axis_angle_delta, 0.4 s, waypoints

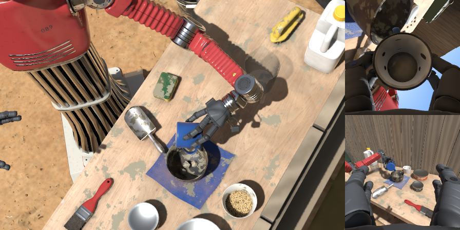R 430 -93 380, 32 94 -7, 95 -32 1, 126, tips 18 -74 147, 18 74 147, -18 74 147, -18 -74 147. L 477 409 175, 31 -89 -34, 66 -5 75, 69, tips 18 43 146, 18 -42 147, -18 -43 147, -18 44 146. Camera 952 408 1645, -35 -2 -94, 21 97 -11

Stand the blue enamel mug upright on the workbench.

right position: 0.0 0.0 0.0
left position: -4.7 2.8 -0.8; rotation: 0.78 -0.55 -0.30 24.6; gripper: 5.5; thumb: 0.0 -1.6 -0.2; index: 0.0 2.7 -0.5; middle: 0.0 2.7 -0.4; ring: 0.0 -2.7 -0.4
